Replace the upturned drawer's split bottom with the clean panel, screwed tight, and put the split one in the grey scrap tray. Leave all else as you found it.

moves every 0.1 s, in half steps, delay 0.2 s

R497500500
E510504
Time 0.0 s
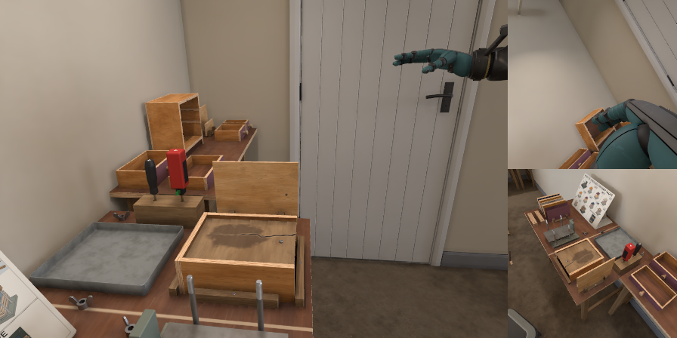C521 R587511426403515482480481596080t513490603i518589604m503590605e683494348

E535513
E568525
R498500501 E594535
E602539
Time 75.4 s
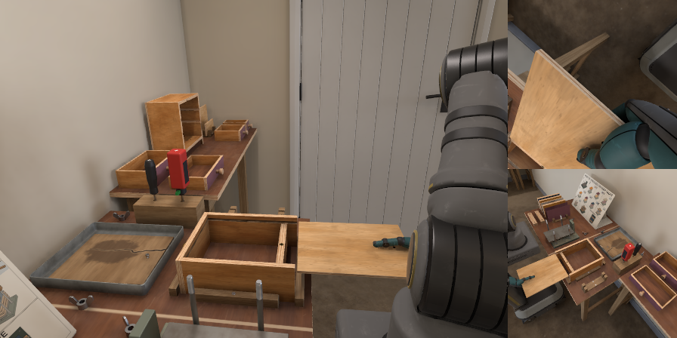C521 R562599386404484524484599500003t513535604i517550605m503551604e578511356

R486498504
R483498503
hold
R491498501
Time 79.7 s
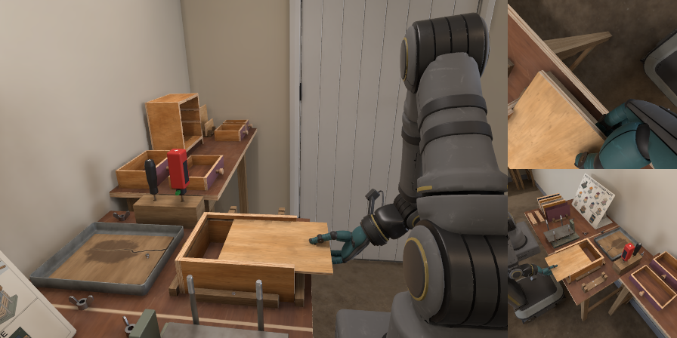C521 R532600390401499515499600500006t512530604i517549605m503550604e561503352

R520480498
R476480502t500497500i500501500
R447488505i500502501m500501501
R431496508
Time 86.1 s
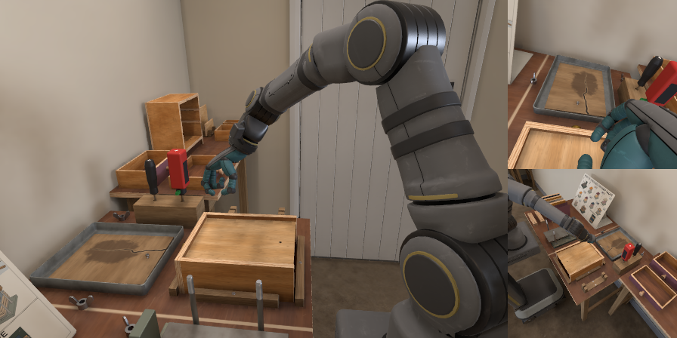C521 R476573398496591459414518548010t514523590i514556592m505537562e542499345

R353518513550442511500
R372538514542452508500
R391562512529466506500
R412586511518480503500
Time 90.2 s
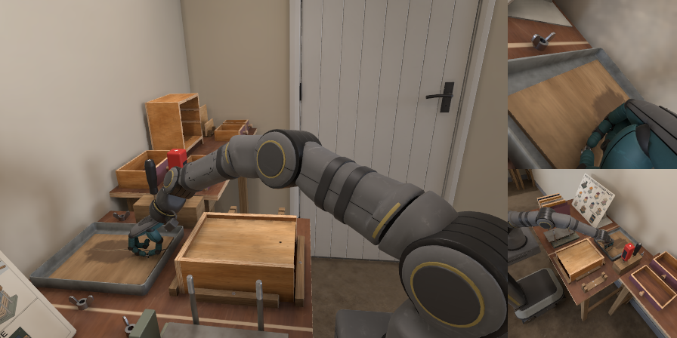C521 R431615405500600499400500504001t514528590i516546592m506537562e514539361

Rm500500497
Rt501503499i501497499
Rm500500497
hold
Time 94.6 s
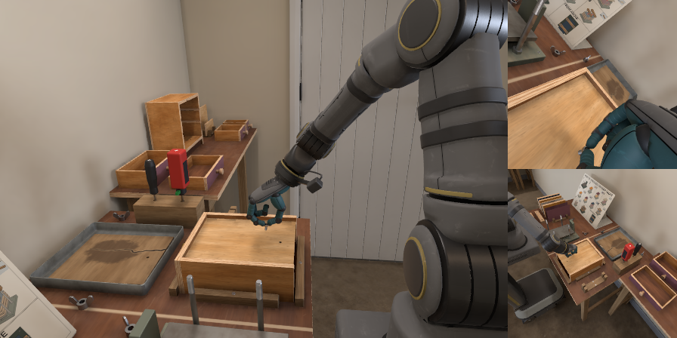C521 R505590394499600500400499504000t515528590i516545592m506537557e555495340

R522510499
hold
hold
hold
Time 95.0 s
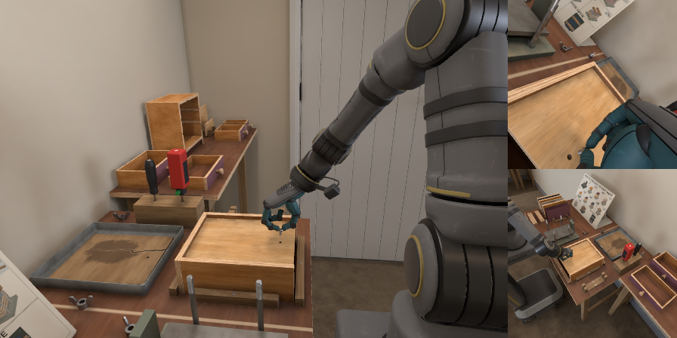C521 R511593393500600501400500504000t515528590i516545592m506537557e557495339

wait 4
R497502499
hold
hold
R498500501
hold
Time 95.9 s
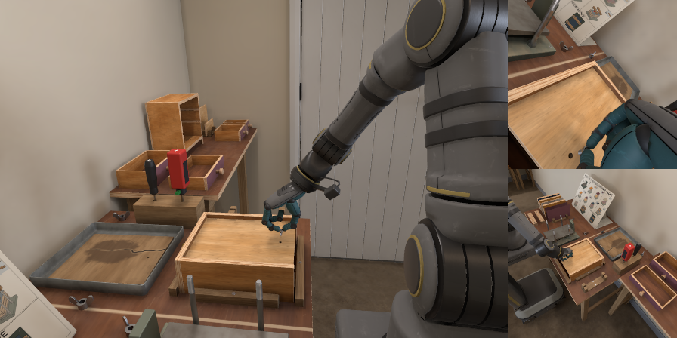C521 R512593393500600501400500504000t515528590i516545592m506537557e557495339

hold
R497506499
R497514499
R496518498
R497518499
R497514499
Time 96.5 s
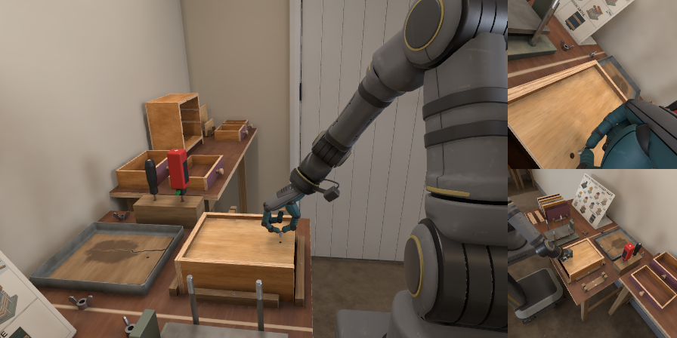C521 R511594393500600501400500504000t515528590i516545592m506537557e557495340

R498514501
R500512500
R500510500
R500506500
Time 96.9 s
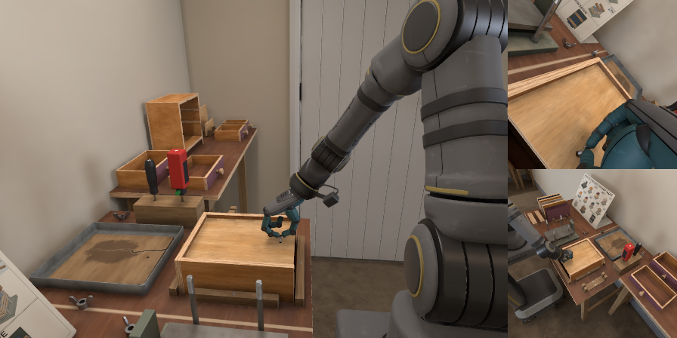C521 R511597393500600501400500504000t515528590i516545592m506537557e558496342

hold
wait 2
Rt500502499i500499499
Rt501500500i500499500
Rt500499500i500501500
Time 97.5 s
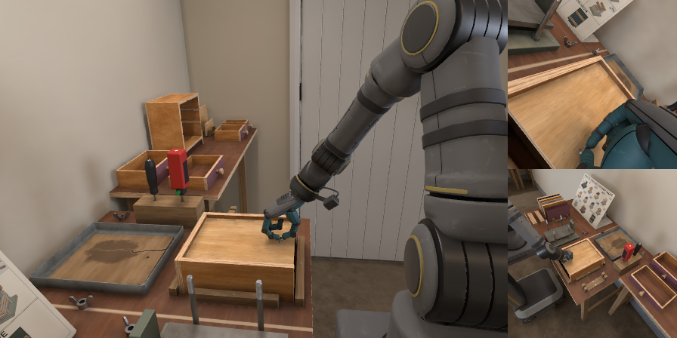C521 R511598393500600501400500504000t515528590i516545592m506537557e558497343

Rt500498500i500502500
Rt500497500i500503500
Rt499496500i499506500m500500501
Rt500494501i499509500m500500503
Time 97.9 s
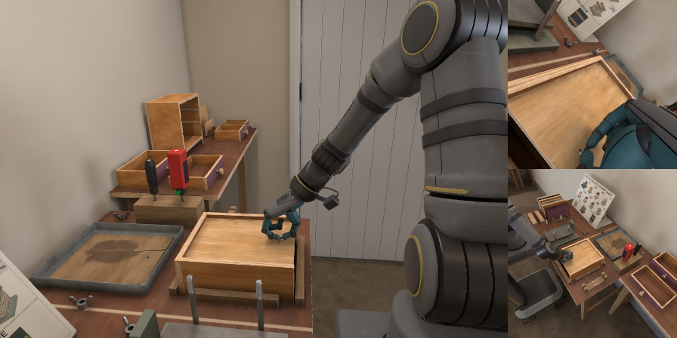C521 R511598393500600501400500504001t515527590i516546592m506537557e558497343

Rt500497500m500500504
Rt500499500m500500504
hold
hold
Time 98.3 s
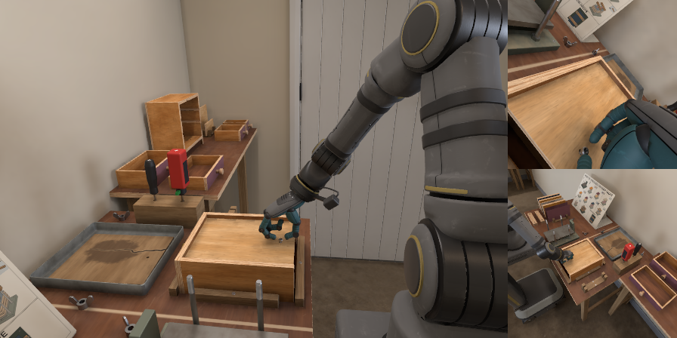C521 R511598393500600501400500504010t514522591i515554592m506537560e558497343

hold
R498482501
R497466499
R497452499
R496452498
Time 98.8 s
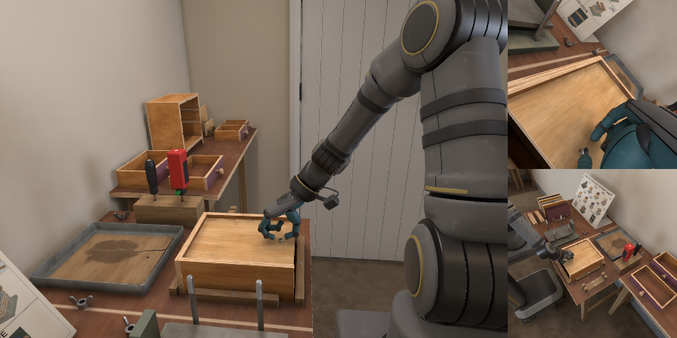C521 R511598393500600501400500504010t514523590i515556592m506537562e558497342

R497466499
hold
R498494501
hold
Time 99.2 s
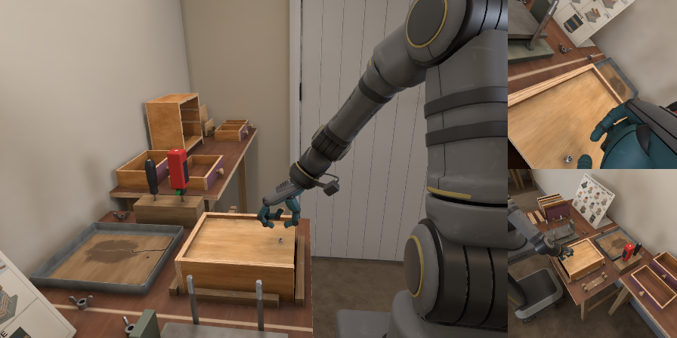C521 R511590393500600501400500504010t514523590i515556592m506537562e556494337

hold
R498500501
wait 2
Rt500499501i500501501m500500501
Rt500494507i499508508m499501510
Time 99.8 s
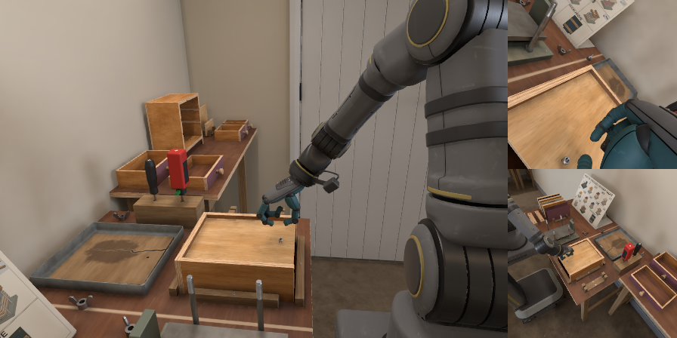C521 R511589393500600501400500504010t514523590i515556592m506537562e556494337

Rt500483513i500520513m498510527
Rt501473512i501527511m498533540
Rt500474506i503523504m499550532
Rt498483501i504511500m500537517
Rt498492499i503505499m500522502
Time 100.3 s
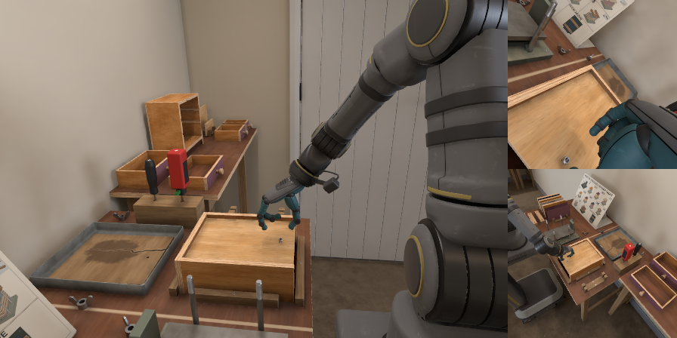C521 R511589393500600501400500504040t515507603i514576605m504545590e556494337

Rm500511499
Rm500507499
hold
R486492504t500504501i500497501m500496500
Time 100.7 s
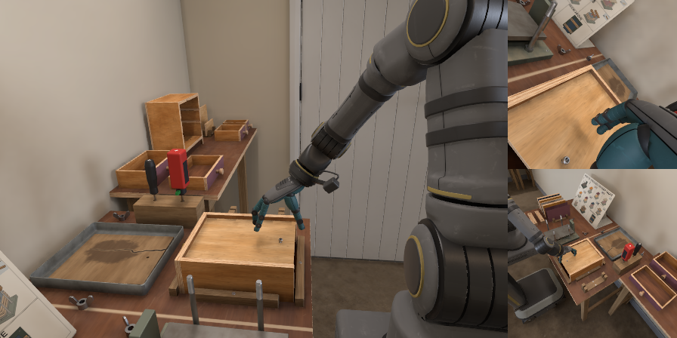C521 R511589393500600501400500504080t513490603i518588605m503586606e556494337

R463480512504500500500
R433464520509502499500t500508502i500496501m500499500
R408450528515504498500t500502500i500499500m500499500
R389440532517504497500t500504501m500499500
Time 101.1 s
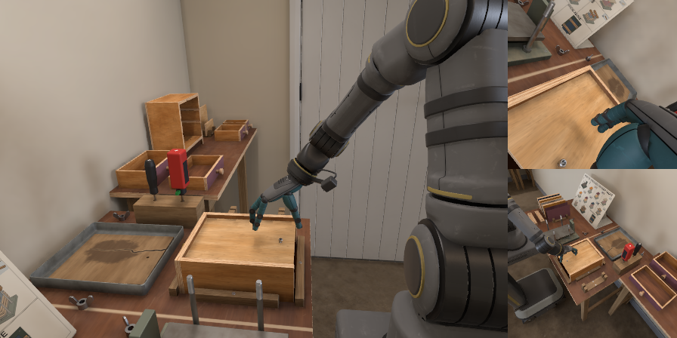C521 R509588394500600501400500504080t513493604i518586605m503586605e556494337

R381436534518506499500t500508501i500499500m500496500
R378434536518506499500t500498500i500503499m500499500
R378434536519506501500
R378434536519504501500
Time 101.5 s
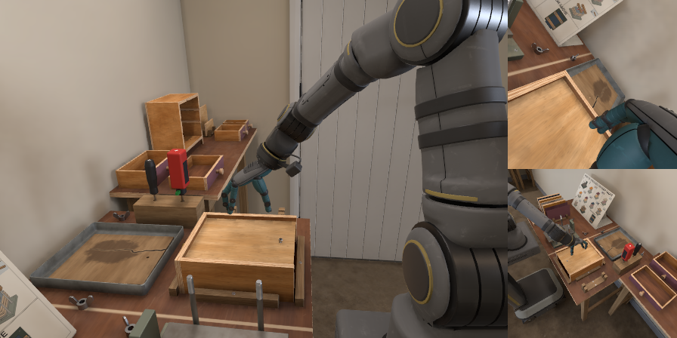C521 R492579399502600510400501506071t513498605i518580607m503584605e552494337

R379434535521504500500
R379434535520504498500
R379434535520506498500
R378436536518506499500
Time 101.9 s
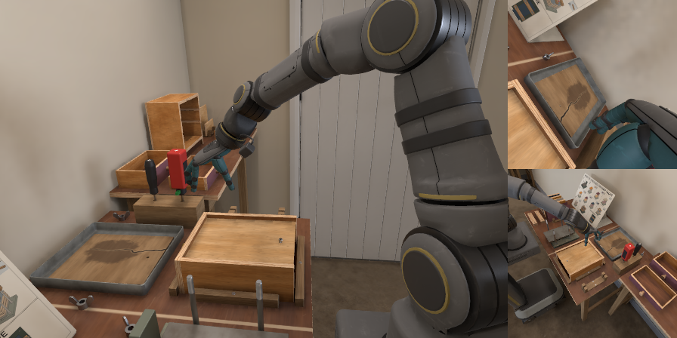C521 R472568406503598520400501509075t513495605i518581607m503584605e545496340

R379436538519506501500
R390442533518504499500
R409452527516504500500
R439466519
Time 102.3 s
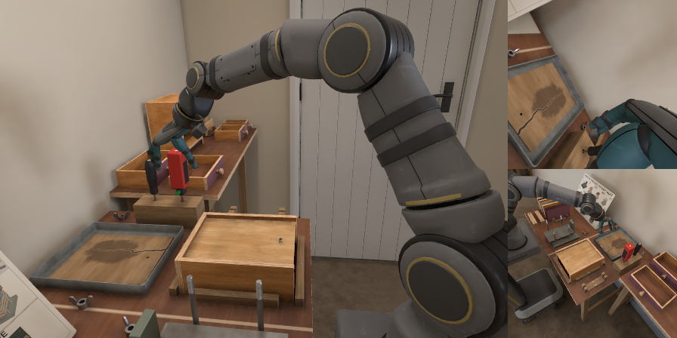C521 R452557412505595530401501512075t513494605i518581607m503584605e532503345

R468482512507502500500
hold
hold
hold
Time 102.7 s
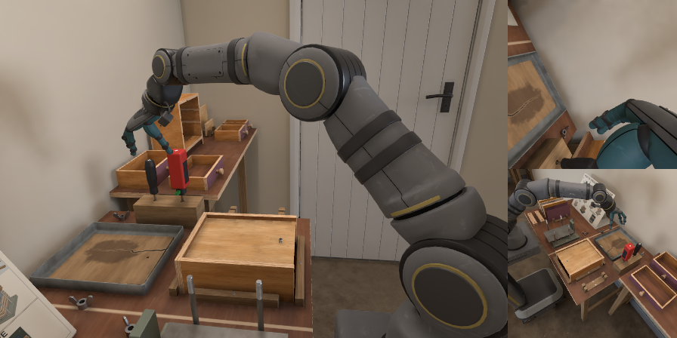C521 R439550416505593536401500514076t513494605i518581607m503584605e522510348

hold
B500496500
B501483499
B501467497
B501456496
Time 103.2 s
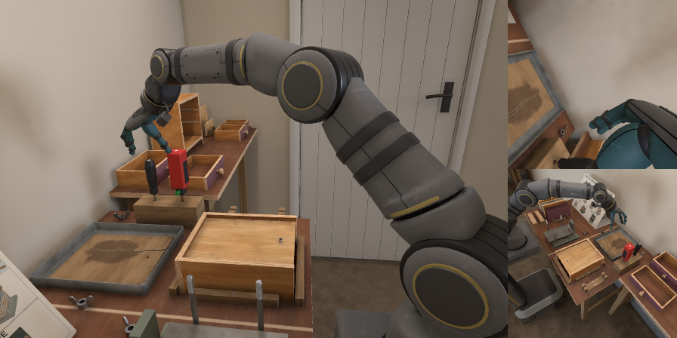C521 R439550416505593537401500514076t513494605i518581607m503584605e522510348

R501502506 B501454496
B502461497
B501476498
hold
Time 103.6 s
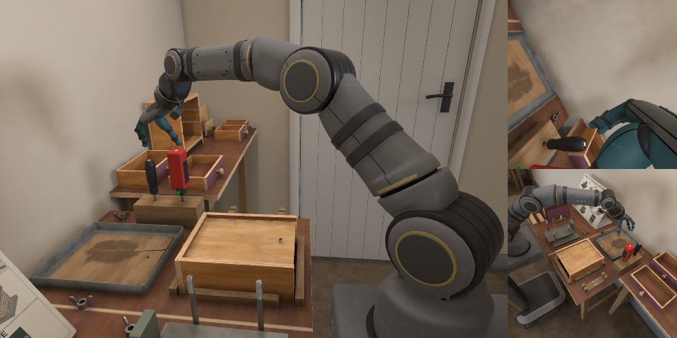C521 R442550434506593537401500515076t513494605i518582607m503584605e524510364

hold
hold
hold
hold
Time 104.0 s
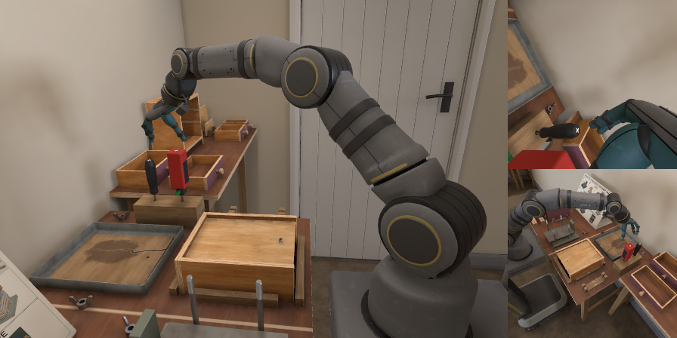C521 R443550440506593537401500515076t513494605i518582606m503584605e525510370

hold
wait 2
R499498503i500502499
hold
hold
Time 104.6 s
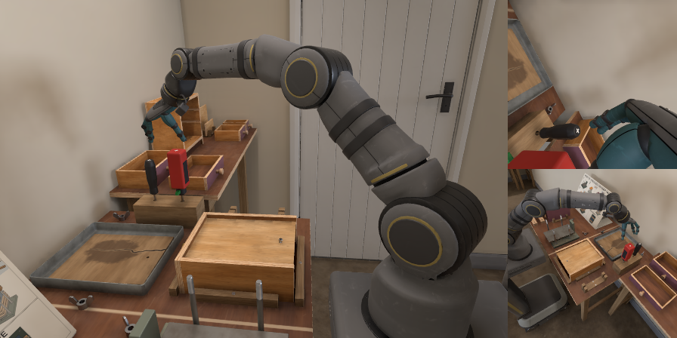C521 R442550440506593537401500515076t513494605i518582606m503584605e525510370

hold
hold
R489494474503502501500t500504500i500501499m500495500
R476488447504504500500i500497499
R464484419506506499500t500504500m500495500
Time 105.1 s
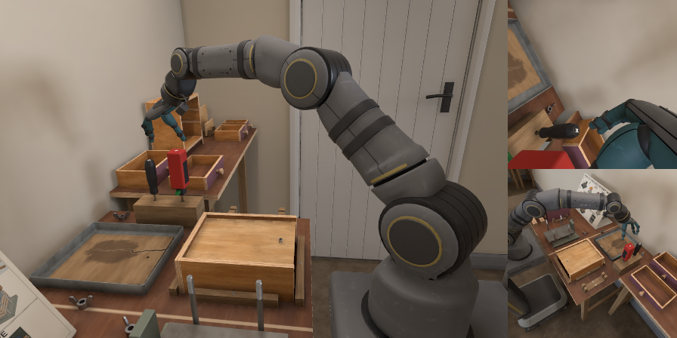C521 R442550440506593537401500515075t513494605i518581607m503584605e525511370

R462488413506506499500t500503499m500497500
R471506424506506499500t500503500
R485530444506506499500i500501500m500498500
R505564469506506499500t500510501i500495500m500496500
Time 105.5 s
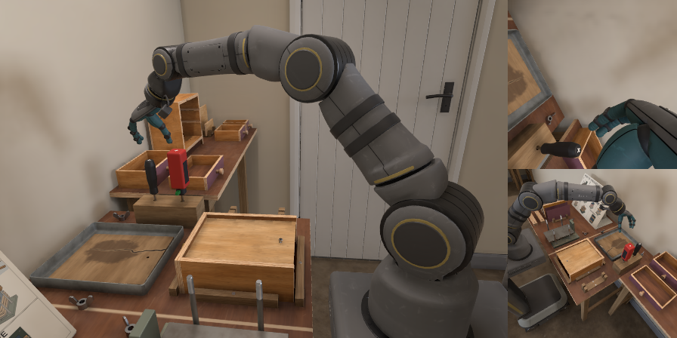C521 R437548428507591540402500518065t513500605i517577606m504578605e524506363

R520590491504506500500t500501500i500501500m500499500
R537616511503506498500t500506500i500498500m500498500
R548630525503504498500t500496499i500502499m500502500
R553636534503504498500
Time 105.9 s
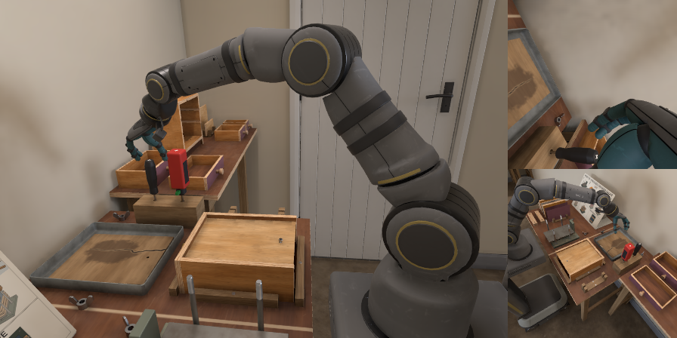C521 R438559423509590543402500522058t513505605i517576606m504576605e524503357

R552630537504504500500
R548610539504504500500
R540588537
R526554529
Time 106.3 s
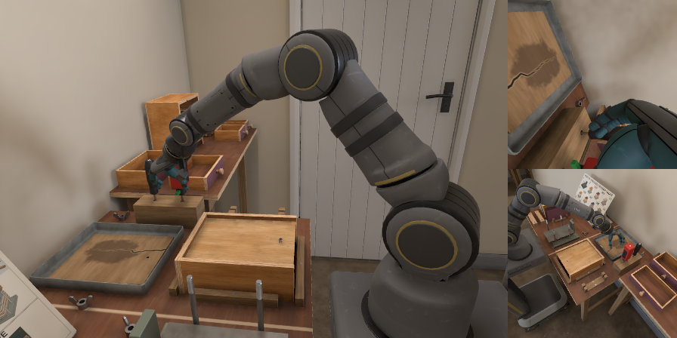C521 R446581428511589544403500525062t513502604i517577605m504577605e523505359

hold
hold
hold
hold
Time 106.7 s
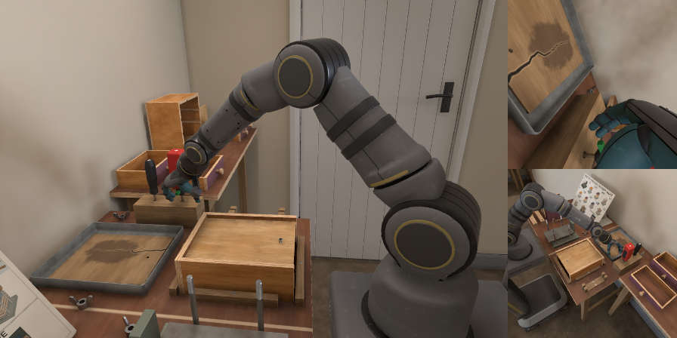C521 R451590433512588545403500525063t513502604i517577605m504577605e522507362

R502500511
R505502520
R507504528
R507506528
R505504520
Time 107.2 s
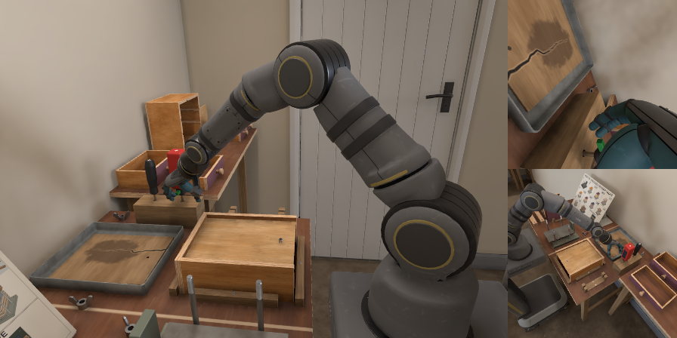C521 R451590434512588545403500525063t513502604i517577605m504577605e522508364

hold
hold
hold
hold
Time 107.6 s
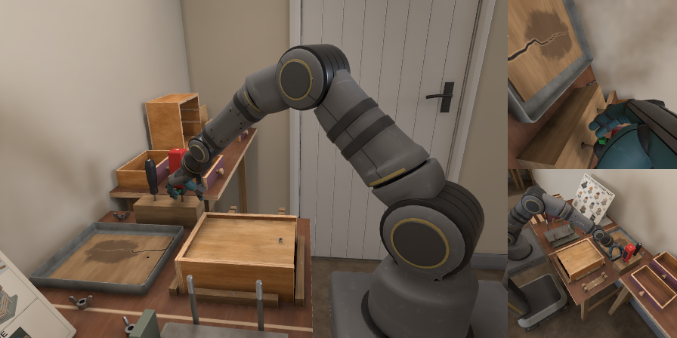C521 R452591438512588545403500525063t513502604i517577605m504578605e523509366

R496496481
R490490464t500498500i500502500m500501500
R485472460t500492500i500507500m500507500
R487452470t500493500
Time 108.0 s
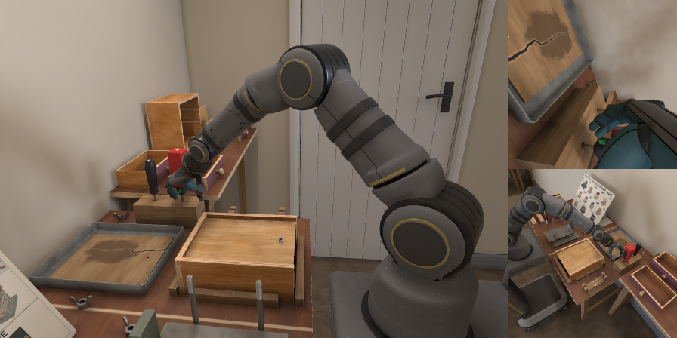C521 R452591436512588545403500525063t513502604i517577605m504578605e523509366

R488430488
R490416499497500499500
R491408508496500500500
R490404511
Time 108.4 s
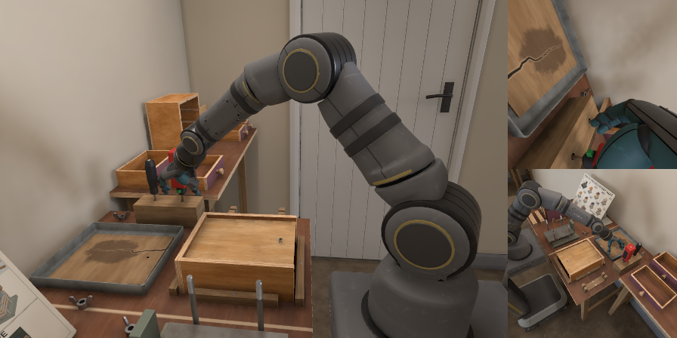C521 R450582432511588545403500525077t513495604i518584605m504584605e523506361

R489392513496500500500
R488382514496500500500
R486386515494500501500
R484404516495500503500
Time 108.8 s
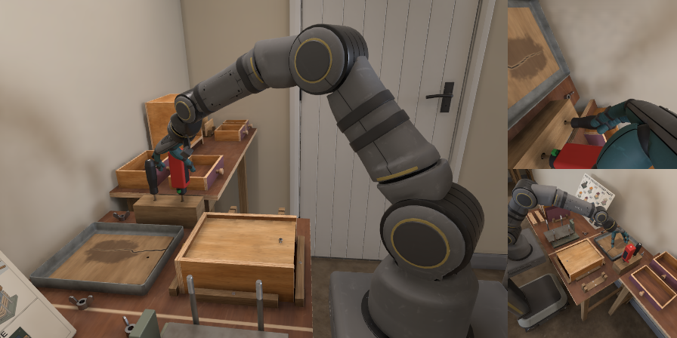C521 R448566433511589543403500525077t513494604i518584605m504584605e527503361

R485432518495500503500
R483458519494500501500
R483484522494500501500
R479500524494500501500
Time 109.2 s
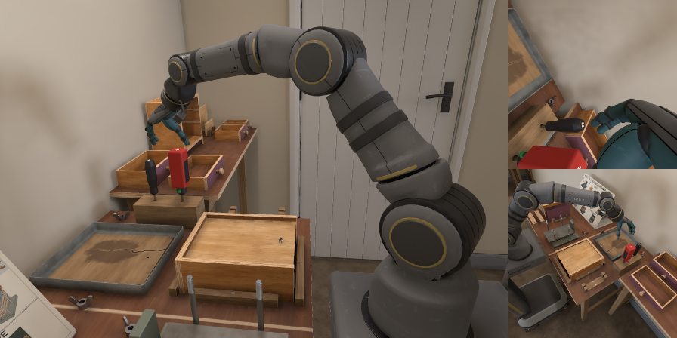C521 R445550436510591540403500525077t513494604i518584605m504584605e528504363

R485506518
R492504510497500502500
hold
hold
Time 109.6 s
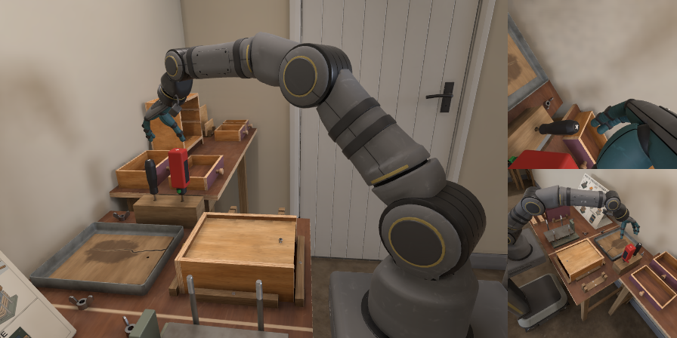C521 R442550439510592537403500525077t513494604i518584605m504584605e524509368

hold
R501512506
R503526512
R505544520
R505554525
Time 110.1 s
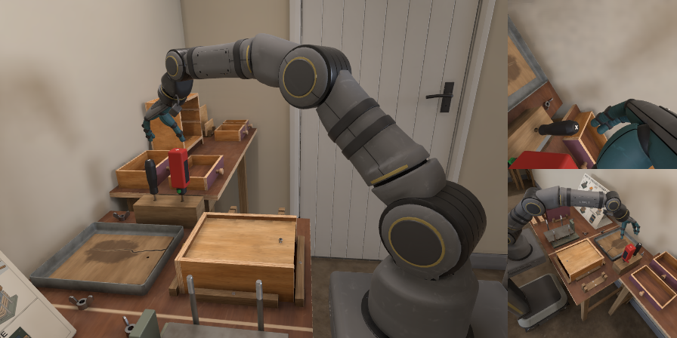C521 R442550440509593537403500525077t513494604i518584605m504584605e524510368

R507560528
R506564529
R506564529
R507562528
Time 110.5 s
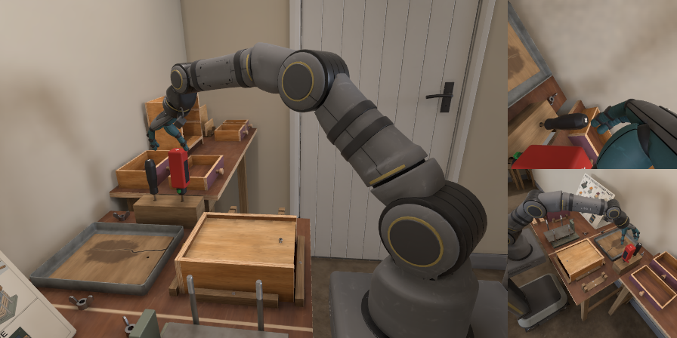C521 R443558443509593536403500525077t513494604i518584605m504584605e524512371

R507552524
R506540518
R502524511
hold
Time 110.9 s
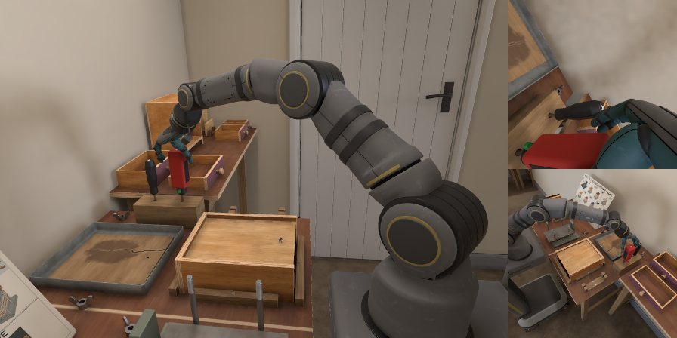C521 R445569448509593536403500525077t513494604i518584605m504584605e523515374

hold
Rt500504500i500496500m500497500
Rt500506500i500494500m500495500
Rt500506500i500494500
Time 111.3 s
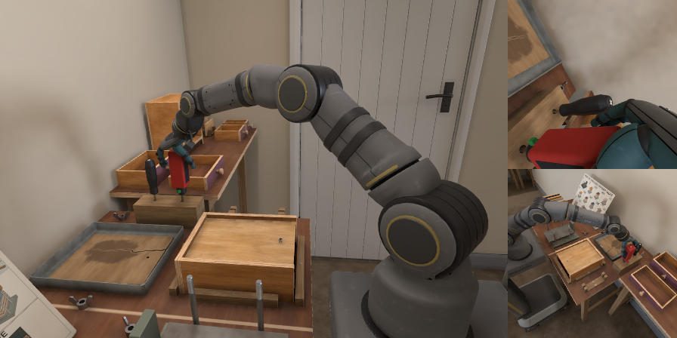C521 R445572450509593536403500525077t513495604i518584605m504584605e523517375

Rt500506500i500494500m500495500
Rt500506500i500494500m500495500
Rt500506500i500494500m500495500
Rt500506500i500494500m500495500
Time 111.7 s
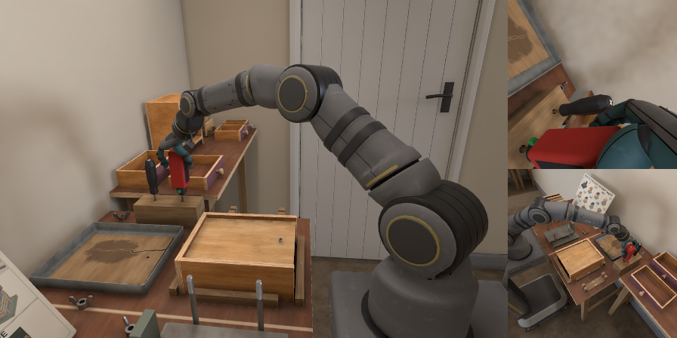C521 R445572450509593536403500525062t513502604i517576605m504578605e523517375

Rt500505500i500494500m500495500
Rt500505500i500494500m500495500
Rt500505500i500495500m500495500
Rt500505500i500495500m500495500
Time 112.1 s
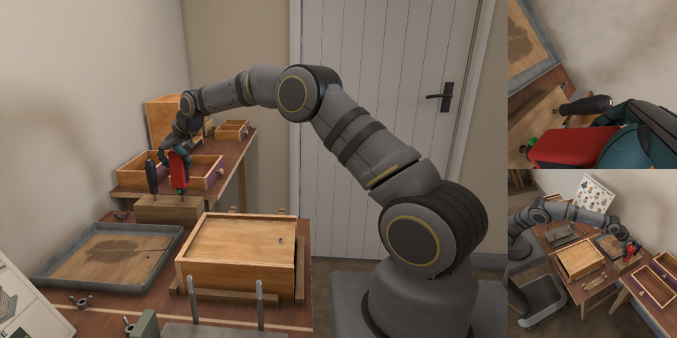C521 R445572450509593536403500525049t513509604i517569605m504572605e523517375

Ri500495500m500495500
Rt500499500m500495500
Ri500501500m500495500
Rm500495500
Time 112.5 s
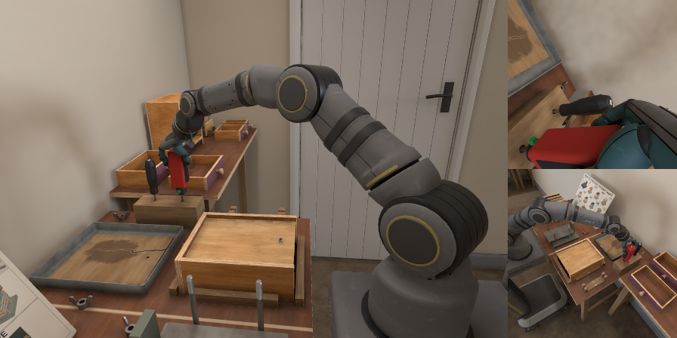C521 R445572450509593536403500525040t513512604i517564605m504566605e523517375

Rt500501500i500499500m500499500
Rt500510499i500494499m500498499
Rt501519497i500488498m500495498
Rt501523495i500486497m500493497
hold
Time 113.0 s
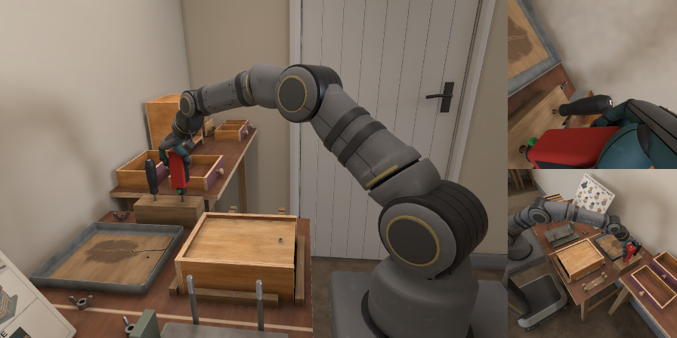C521 R445572450509593536403500525039t513511604i517563605m504564606e523517375

Rt501522495i500485497m500491498
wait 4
Re507502508
Re513504513
Re516506519
R500494500
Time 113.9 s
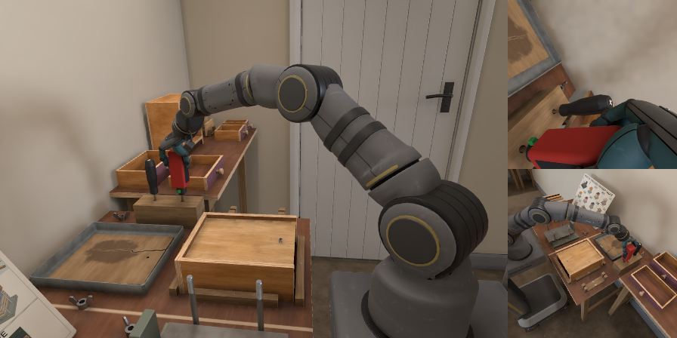C521 R445572450509593537403500525037t513513604i518562605m504563605e523517375

R500478500e511500510
R500456500e506496503
R500430500e504496500
R499412498e498496497
